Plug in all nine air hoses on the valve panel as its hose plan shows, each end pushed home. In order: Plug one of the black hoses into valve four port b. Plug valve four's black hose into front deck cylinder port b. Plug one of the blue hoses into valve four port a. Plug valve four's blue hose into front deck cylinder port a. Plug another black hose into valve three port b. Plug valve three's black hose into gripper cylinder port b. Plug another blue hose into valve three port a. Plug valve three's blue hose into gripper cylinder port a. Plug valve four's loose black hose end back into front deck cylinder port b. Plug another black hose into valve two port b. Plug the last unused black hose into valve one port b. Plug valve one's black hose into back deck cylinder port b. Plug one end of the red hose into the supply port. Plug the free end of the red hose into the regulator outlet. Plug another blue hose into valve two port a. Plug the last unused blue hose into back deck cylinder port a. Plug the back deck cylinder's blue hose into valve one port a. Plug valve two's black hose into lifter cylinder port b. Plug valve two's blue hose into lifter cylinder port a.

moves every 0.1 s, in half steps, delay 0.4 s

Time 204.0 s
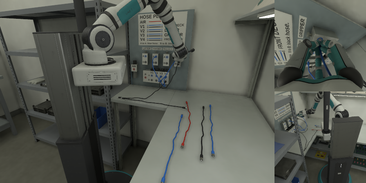C522 R584553563519530594440579487009t500487647i513496647m505510646r489506646l487493647e517457468

R513496527r524503492
R514496528r523503493
R515494526m484492492r521503494
R515492526m482490490
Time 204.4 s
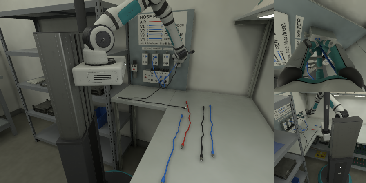C522 R584553564519530594440579487010t500487647i513496647m509511648r492508646l487494647e518457469

R515492524m480488489
Rm478486487r517500495
Ri499500499m476484485r514498496
Rm475482484r513497496
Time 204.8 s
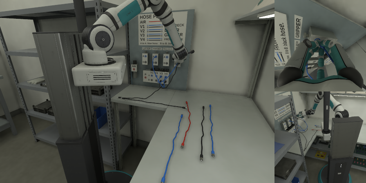C522 R584554565519530593440579487016t500487647i513496647m514516651r498513645l487496647e518458469

Rm484489489r503493497
Rm494499498r493491499
Ri499501500m496501499r489491500l506502498
Rm497502500l508502497
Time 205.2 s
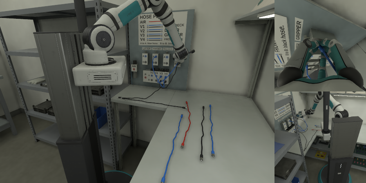C522 R586553569520530594440579487011t500488646i513495647m505506644r504520647l484495648e518459470

Rm498503500r496494498l509503497
Rm498502500l510503497
Rm498501500r499496498l510503496
Rm498501500r499494498
